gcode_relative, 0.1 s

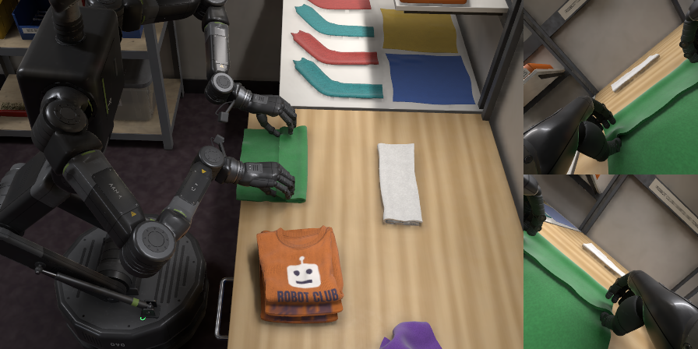R 516 -120 827, 46 4 -88, 88 9 47, 26, tips 15 27 124, 21 67 125, 4 67 125, -12 68 122, -27 70 109. L 520 103 828, 47 -5 -88, -88 9 -47, 26, tips 15 -26 124, 21 -67 125, 4 -67 125, -12 -68 122, -28 -70 109. Base. Camera 511 -1157 2009, -3 68 -74, 100 4 0

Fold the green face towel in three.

T1 G91 G1 X-0.6 Y-0.1 Z-1.5 A0.0 B0.0 C0.0 S26.3
T2 G91 G1 X-0.6 Y0.0 Z-1.6 A0.0 B0.0 C0.0 S26.3
